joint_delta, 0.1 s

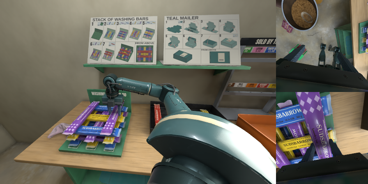R joints 74 65 -64 100 -95 102 93, 454 -362 145, 1 0 -100, -87 -50 -1, 47. L joints 144 42 -119 94 -52 98 -136, 423 228 361, 0 0 -100, 0 -100 0, 110. Torso joints 348. Base. Head -55 26. Camera 82 -75 507, 52 -74 -44, -82 -57 0

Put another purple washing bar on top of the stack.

R495501499500497494499490 L500500500501500500500500
